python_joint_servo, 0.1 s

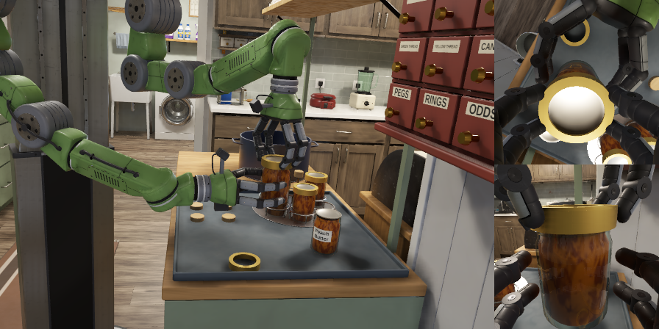R joints -41 6 35 37 123 -40 -16, 505 344 187, 31 95 0, 95 -31 0, 78, tips 18 -50 146, 18 45 146, -18 45 146, -18 -47 147. L joints 18 -10 89 39 110 159 98, 505 350 252, -1 0 -100, -99 -10 1, 55, tips 19 35 146, 18 -35 146, -18 -36 146, -18 35 146. Torso joints 823. Base. Camera 1211 -228 485, -79 55 -27, 56 83 7
right.servo_j([-0.714, 0.097, 0.604, 0.639, 2.142, -0.689, -0.284])
right.gripper.move(0.078)
right.move_thumb(0.018, -0.050, 0.146)
right.move_index(0.018, 0.045, 0.146)
right.move_middle(-0.018, 0.045, 0.146)
right.move_ring(-0.018, -0.047, 0.147)
left.servo_j([0.318, -0.176, 1.548, 0.675, 1.918, 2.769, 1.710])
left.gripper.move(0.055)
left.move_thumb(0.019, 0.035, 0.146)
left.move_index(0.018, -0.035, 0.146)
left.move_middle(-0.018, -0.036, 0.146)
left.move_ring(-0.018, 0.035, 0.146)
torso.move(0.823)
base.move(0.000, 0.000, 0.000)

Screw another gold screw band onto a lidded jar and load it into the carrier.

right.servo_j([-0.718, 0.107, 0.599, 0.634, 2.142, -0.683, -0.288])
right.gripper.move(0.071)
right.move_thumb(0.018, -0.046, 0.146)
right.move_index(0.018, 0.040, 0.146)
right.move_middle(-0.018, 0.040, 0.146)
right.move_ring(-0.018, -0.042, 0.147)
left.servo_j([0.318, -0.176, 1.553, 0.671, 1.916, 2.771, 1.707])
left.gripper.move(0.040)
left.move_thumb(0.018, 0.009, 0.138)
left.move_index(0.019, 0.002, 0.133)
left.move_middle(-0.017, 0.002, 0.133)
left.move_ring(-0.017, -0.002, 0.133)
